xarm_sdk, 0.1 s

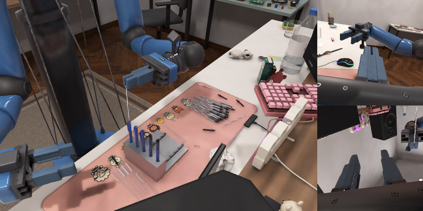R 465 -297 986, 50 87 0, -87 50 0, 40. L 421 -79 1044, -17 -99 0, -99 17 0, 2. Base. Camera 792 -404 1375, -50 58 -64, 76 65 1
right.set_servo_cartesian([464.8, -297.2, 985.9, 86.8, 89.7, 146.7])
right.set_gripper_position(362)
left.set_servo_cartesian([421.0, -79.4, 1043.9, 38.0, -89.8, 42.3])
left.set_gripper_position(14)
base.move(0.0, 0.0, 0.0)

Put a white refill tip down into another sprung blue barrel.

right.set_servo_cartesian([464.9, -297.2, 985.8, 86.7, 89.7, 146.6])
left.set_servo_cartesian([420.8, -79.6, 1041.2, 32.0, -89.9, 48.4])
left.set_gripper_position(0)
base.move(0.1, 0.1, 0.0)
